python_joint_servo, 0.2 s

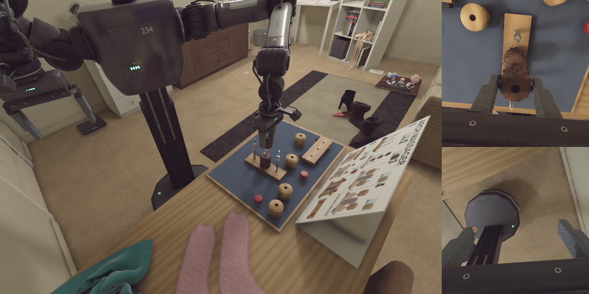R joints -12 133 37 127 -75 44 152, 368 -250 396, 0 0 -100, 0 -100 0, 110. L joints 105 58 -119 106 -72 3 -23, 453 295 159, 0 0 -100, 35 -94 0, 43. Torso joints 773. Base. Camera 901 -57 662, -68 26 -68, 43 90 -9
right.servo_j([-0.203, 2.322, 0.642, 2.213, -1.306, 0.768, 2.650])
right.gripper.move(0.110)
left.servo_j([1.834, 1.016, -2.077, 1.846, -1.264, 0.057, -0.409])
left.gripper.move(0.043)
torso.move(0.773)
base.move(0.000, 0.000, 0.000)

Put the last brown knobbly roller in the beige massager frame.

right.servo_j([-0.203, 2.322, 0.641, 2.212, -1.306, 0.768, 2.649])
left.servo_j([1.831, 1.017, -2.077, 1.846, -1.261, 0.054, -0.410])
left.gripper.move(0.033)
